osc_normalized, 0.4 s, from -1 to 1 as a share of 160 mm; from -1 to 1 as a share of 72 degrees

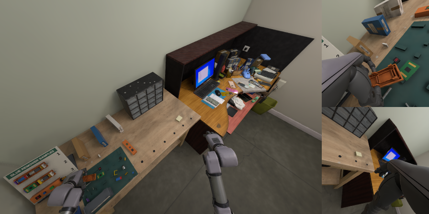R 445 -337 1108, 8 -22 -97, 100 -2 9, 96, tips 15 -12 123, 26 105 124, 5 106 125, -16 106 122, -40 102 103. L 345 500 925, -10 0 -100, -94 -33 9, 21, tips 15 -22 109, 23 -70 110, 5 -45 63, -12 -42 56, -28 -40 51. Base. Camera 235 -7 1804, 61 -6 -79, -9 -100 0

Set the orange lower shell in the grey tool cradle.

[0.000, 0.000, 0.000, 0.000, 0.000, 0.000, -1.00, 0.000, 0.000, 0.000, 0.000, 0.000, 0.000, 0.000, 0.000, 0.000, 0.000, 0.000, 0.000, 0.000, 0.000, 0.000, -0.199, -0.179, 0.093, -0.005, -0.016, -0.512, 0.89, 0.000, 0.000, 0.000, 0.000, 0.000, 0.000, 0.000, 0.000, 0.000, 0.000, 0.000, 0.000, 0.000, 0.000, 0.000, 0.000, 0.000, 0.000]
